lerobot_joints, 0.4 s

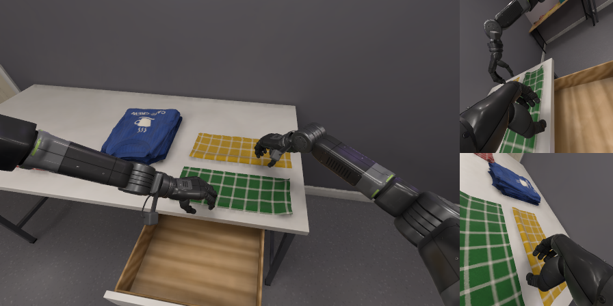R joints 53 35 -58 78 59 -48 0, 596 -159 926, 10 6 -99, 82 56 11, 38, tips 15 20 124, 21 74 125, 4 74 125, -13 74 122, -27 76 110. L joints 103 28 -146 102 47 10 38, 417 64 911, 5 -16 -99, -22 96 -17, 37, tips 14 -21 124, 21 -73 125, 4 -73 125, -12 -74 122, -28 -75 109. Torso joints 390. Base. Head -3 45. Camera 75 -6 1484, 71 -4 -71, -5 -100 0
{"right_j1.pos": 52.9, "right_j2.pos": 35.1, "right_j3.pos": -57.9, "right_j4.pos": 78.4, "right_j5.pos": 59.2, "right_j6.pos": -47.9, "right_j7.pos": -0.2, "right_grip.pos": 40, "right_thumb_x.pos": 14.8, "right_thumb_y.pos": 20.3, "right_thumb_z.pos": 124.3, "right_index_x.pos": 21.2, "right_index_y.pos": 73.7, "right_index_z.pos": 125.2, "right_middle_x.pos": 3.6, "right_middle_y.pos": 73.5, "right_middle_z.pos": 125.2, "right_ring_x.pos": -12.8, "right_ring_y.pos": 74.1, "right_ring_z.pos": 121.8, "right_little_x.pos": -27.4, "right_little_y.pos": 76.0, "right_little_z.pos": 109.5, "left_j1.pos": 102.9, "left_j2.pos": 28.3, "left_j3.pos": -145.8, "left_j4.pos": 102.0, "left_j5.pos": 46.6, "left_j6.pos": 9.7, "left_j7.pos": 38.5, "left_grip.pos": 39, "left_thumb_x.pos": 14.4, "left_thumb_y.pos": -20.9, "left_thumb_z.pos": 124.3, "left_index_x.pos": 21.0, "left_index_y.pos": -73.1, "left_index_z.pos": 125.3, "left_middle_x.pos": 3.7, "left_middle_y.pos": -73.3, "left_middle_z.pos": 125.2, "left_ring_x.pos": -12.4, "left_ring_y.pos": -73.7, "left_ring_z.pos": 121.6, "left_little_x.pos": -27.6, "left_little_y.pos": -75.5, "left_little_z.pos": 109.3, "t1.pos": 389.5, "forward.pos": 0.0, "left.pos": 0.0, "turn_left.pos": 0.0, "pan.pos": -2.9, "tilt.pos": 44.7}

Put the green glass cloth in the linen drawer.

{"right_j1.pos": 55.2, "right_j2.pos": 29.5, "right_j3.pos": -59.7, "right_j4.pos": 70.4, "right_j5.pos": 70.6, "right_j6.pos": -49.0, "right_j7.pos": -19.1, "right_grip.pos": 40, "right_thumb_x.pos": 14.8, "right_thumb_y.pos": 20.5, "right_thumb_z.pos": 124.3, "right_index_x.pos": 21.2, "right_index_y.pos": 74.1, "right_index_z.pos": 125.1, "right_middle_x.pos": 3.7, "right_middle_y.pos": 73.8, "right_middle_z.pos": 125.2, "right_ring_x.pos": -12.8, "right_ring_y.pos": 74.0, "right_ring_z.pos": 121.8, "right_little_x.pos": -27.3, "right_little_y.pos": 75.9, "right_little_z.pos": 109.5, "left_j1.pos": 101.2, "left_j2.pos": 17.4, "left_j3.pos": -146.9, "left_j4.pos": 88.0, "left_j5.pos": 22.7, "left_j6.pos": 20.5, "left_j7.pos": 63.4, "left_grip.pos": 39, "left_thumb_x.pos": 14.6, "left_thumb_y.pos": -21.3, "left_thumb_z.pos": 124.3, "left_index_x.pos": 21.0, "left_index_y.pos": -72.5, "left_index_z.pos": 125.3, "left_middle_x.pos": 3.7, "left_middle_y.pos": -72.6, "left_middle_z.pos": 125.2, "left_ring_x.pos": -12.3, "left_ring_y.pos": -73.1, "left_ring_z.pos": 121.5, "left_little_x.pos": -27.6, "left_little_y.pos": -74.7, "left_little_z.pos": 109.3, "t1.pos": 389.3, "forward.pos": 0.1, "left.pos": 0.0, "turn_left.pos": 0.0, "pan.pos": -2.9, "tilt.pos": 44.8}
